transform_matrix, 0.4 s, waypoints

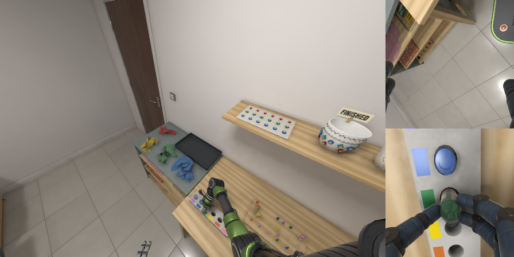R 443 -119 849, 3 -3 -100, 71 -71 4, 16, tips 0 -17 144, 12 16 146, -12 15 146. L 166 212 1011, 48 -5 -88, -87 8 -48, 126, tips 0 75 145, 12 -74 147, -12 -74 147. Base. Camera 116 -3 1845, 76 -3 -65, -4 -100 0
right matrix: 0.706 0.708 0.030 0.443 0.709 -0.705 -0.030 -0.119 0.000 0.042 -0.999 0.849; gripper: 0.016; thumb: 0.000 -0.017 0.144; index: 0.012 0.016 0.146; middle: -0.012 0.015 0.146
left matrix: -0.090 -0.873 0.478 0.166 -0.996 0.078 -0.046 0.212 0.003 -0.481 -0.877 1.011; gripper: 0.126; thumb: 0.000 0.075 0.145; index: 0.012 -0.074 0.147; middle: -0.012 -0.074 0.147
base: 0.000 0.000 0.000

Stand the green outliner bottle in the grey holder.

right matrix: 0.705 0.708 0.030 0.443 0.709 -0.705 -0.029 -0.119 0.000 0.042 -0.999 0.834; gripper: 0.001; thumb: 0.000 -0.006 0.140; index: 0.012 0.007 0.143; middle: -0.012 0.007 0.143
left matrix: -0.090 -0.874 0.478 0.167 -0.996 0.078 -0.046 0.212 0.003 -0.480 -0.877 1.011
